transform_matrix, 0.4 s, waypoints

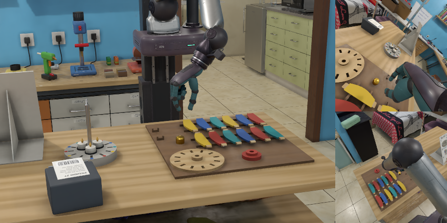R 572 -47 118, 5 0 -100, 7 -100 1, 12, tips 15 28 125, 15 66 125, 6 44 74, -10 40 66, -21 39 60. Base. Camera 1966 -395 561, -93 20 -30, 21 98 -3
matrix: 0.996 0.068 0.053 0.572 0.069 -0.998 -0.003 -0.047 0.052 0.006 -0.999 0.118; gripper: 0.012; thumb: 0.015 0.028 0.125; index: 0.015 0.066 0.125; middle: 0.006 0.044 0.074; ring: -0.010 0.040 0.066; little: -0.021 0.039 0.060
base: 0.000 0.000 0.000

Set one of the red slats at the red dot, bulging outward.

matrix: 0.998 0.007 0.062 0.558 0.008 -1.000 -0.003 0.046 0.062 0.003 -0.998 0.067; gripper: 0.014; thumb: 0.015 0.027 0.125; index: 0.015 0.067 0.126
